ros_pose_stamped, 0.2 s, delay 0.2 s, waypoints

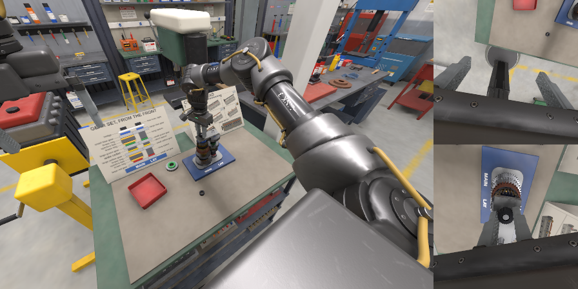R 652 -330 237, 0 0 -100, 94 35 0, 24. L 454 57 555, 0 0 -100, 0 -100 0, 110. Base. Head -35 43. Camera 118 -47 724, 60 -42 -68, -57 -82 0
right_pose: {position: {x: 0.6519, y: -0.3297, z: 0.2373}, orientation: {x: -0.571, y: -0.821, z: 0.001, w: 0.001}}
right_gripper: {position: 0.0242}
left_pose: {position: {x: 0.4535, y: 0.0567, z: 0.5548}, orientation: {x: 1.000, y: 0.000, z: 0.000, w: 0.000}}
left_gripper: {position: 0.1100}
base: {forward: 0.0000, left: 0.0000, turn_left: 0.000}
head: {pan: -0.610, tilt: 0.749}

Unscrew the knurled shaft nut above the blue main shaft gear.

right_pose: {position: {x: 0.6521, y: -0.3297, z: 0.2372}, orientation: {x: -0.630, y: -0.776, z: 0.001, w: 0.002}}
right_gripper: {position: 0.0342}
left_pose: {position: {x: 0.4539, y: 0.0555, z: 0.5557}, orientation: {x: 1.000, y: 0.000, z: 0.000, w: 0.000}}
base: {forward: 0.0007, left: 0.0000, turn_left: 0.000}
head: {pan: -0.604, tilt: 0.746}
